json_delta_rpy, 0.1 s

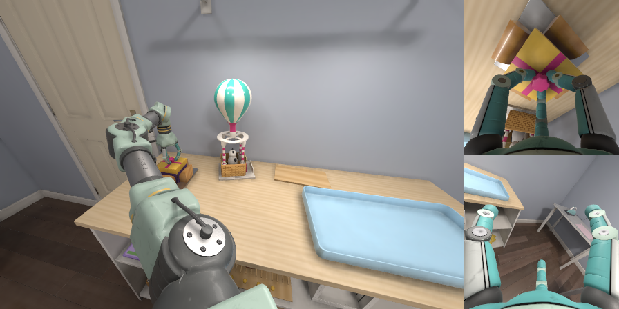R 344 -426 300, 94 31 -13, 31 -95 2, 142, tips 0 -82 147, 71 41 147, -71 41 147. L -11 827 112, -1 1 -100, -62 79 1, 22, tips 0 18 146, 18 -10 146, -17 -10 146. Base. Head 70 29. Camera 52 87 516, 30 82 -48, 94 -34 0

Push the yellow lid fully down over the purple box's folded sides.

{"left": {"position": {"x": 0.6, "y": 0.1, "z": 1.8}, "grip": 0.19, "thumb": {"thumb_x": 0.0, "thumb_y": 1.6, "thumb_z": 0.3}, "index": {"index_x": 1.6, "index_y": -0.5, "index_z": 0.2}}}
